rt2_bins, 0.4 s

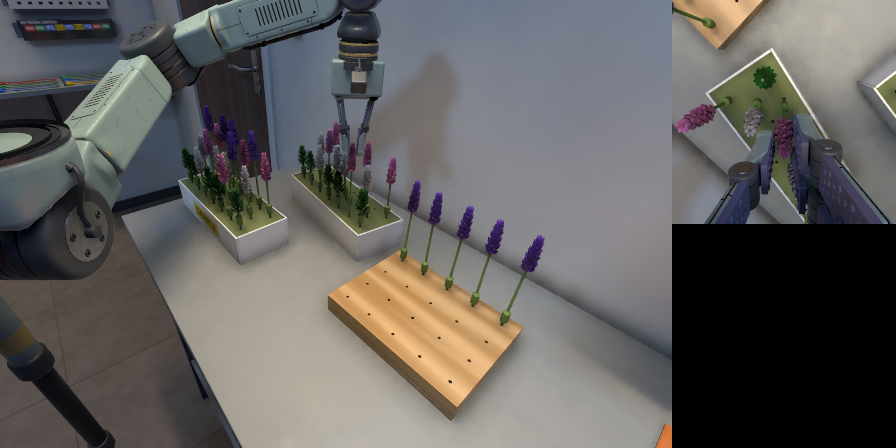R 697 10 226, 0 0 -100, -78 63 0, 13. Base. Camera 297 -447 461, 51 64 -56, 79 -61 2

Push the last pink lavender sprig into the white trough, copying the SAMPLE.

0 128 128 120 128 128 128 233 128 128 128
